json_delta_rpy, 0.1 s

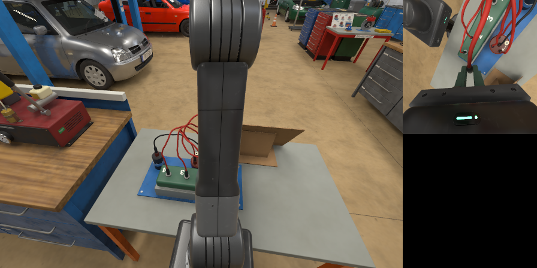R 472 8 363, -33 -2 -94, 77 58 -28, 14. Base. Camera -86 12 802, 74 11 -67, 14 -99 0

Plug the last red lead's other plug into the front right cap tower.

{"arm": {"position": {"x": 18.3, "y": 18.7, "z": -4.5}, "rotation": {"roll": 2.8, "pitch": 0.9, "yaw": 3.9}, "grip": 0.00}}
